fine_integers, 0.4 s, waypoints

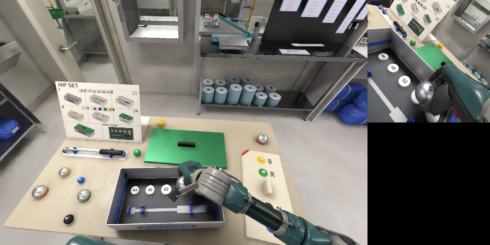R 341 110 97, -10 12 -99, 74 67 0, 32, tips 15 14 124, 15 78 125, 6 45 63, -10 43 56, -22 42 51. Base. Camera 126 26 694, 63 24 -74, 36 -93 0
34054,10955,9739,-12161,-27382,-979,3204,1501,1427,12420,1489,7785,12537,621,4477,6307,-1006,4348,5568,-2197,4181,5072,0,0,0

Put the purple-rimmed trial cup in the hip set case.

34395,11253,8779,-12204,-27480,-991,1702,1655,3683,12016,1711,5702,12125,623,4484,6306,-1018,4375,5547,-2160,4181,5073,4,2,0
